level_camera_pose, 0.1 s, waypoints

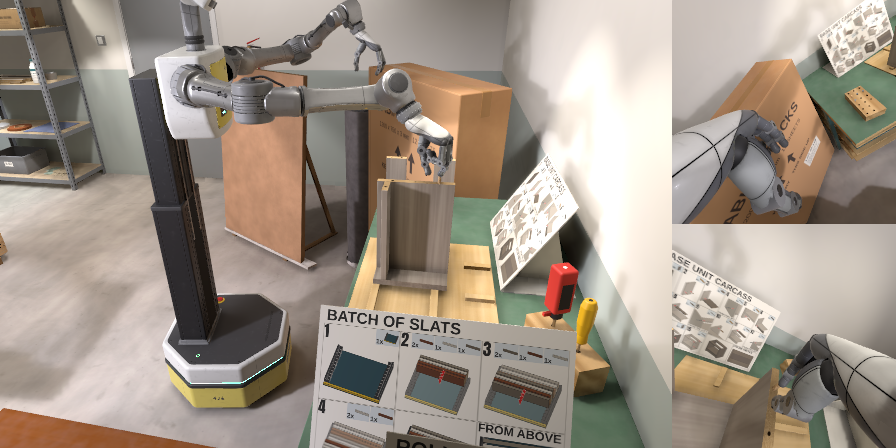R 238 437 1144, 2 100 -1, 87 -2 -48, 6, tips 16 35 135, 17 66 135, 7 47 80, -11 43 71. L 116 322 2003, -17 99 0, -97 -17 18, 67, tips 12 -9 134, 25 -93 135, 7 -93 136, -12 -93 132. Base. Camera 1509, -1 45 89, 100 3 0
R560609536502600499587498452006t500500500i500500500m500500500r500500500 L529580751483599500403483518067t500500500i500500500m500500500r500500500 B500500500

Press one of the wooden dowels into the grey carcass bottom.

R559616536500600499588500452006t500500499i500501501m500500499 L529581751483598500403483518067t500501500i501501500 B500501500
